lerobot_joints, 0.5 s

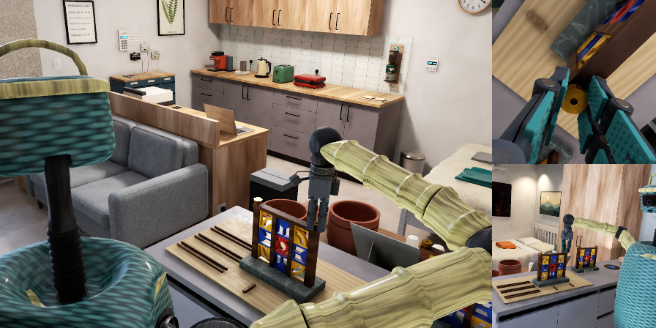R joints 126 67 70 112 108 98 -38, 634 -383 256, 0 0 -100, 99 -14 0, 21. Torso joints 691. Base. Camera -429 -320 821, 93 12 -36, 15 -99 4
{"j1.pos": 126.3, "j2.pos": 66.7, "j3.pos": 70.1, "j4.pos": 111.9, "j5.pos": 108.1, "j6.pos": 97.8, "j7.pos": -37.8, "grip.pos": 19, "t1.pos": 690.7, "forward.pos": 0.0, "left.pos": 0.0, "turn_left.pos": 0.0}

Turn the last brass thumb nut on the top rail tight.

{"j1.pos": 129.5, "j2.pos": 65.9, "j3.pos": 66.2, "j4.pos": 111.7, "j5.pos": 108.8, "j6.pos": 97.0, "j7.pos": 19.4, "grip.pos": 0, "t1.pos": 689.6, "forward.pos": 0.0, "left.pos": 0.0, "turn_left.pos": 0.0}
